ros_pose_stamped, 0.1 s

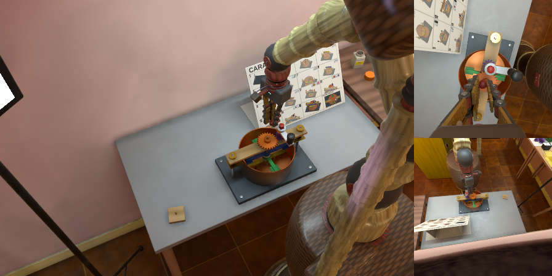R 440 -54 1061, 1 -1 -100, -100 -3 -1, 15. Camera -149 565 2067, 52 -31 -79, -59 -81 -7
pose: {position: {x: 0.4399, y: -0.0536, z: 1.0607}, orientation: {x: 0.717, y: -0.697, z: 0.005, w: 0.001}}
gripper: {position: 0.0152}

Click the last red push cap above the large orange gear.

pose: {position: {x: 0.4293, y: -0.0403, z: 1.0354}, orientation: {x: 0.720, y: -0.694, z: -0.001, w: 0.001}}
gripper: {position: 0.0092}
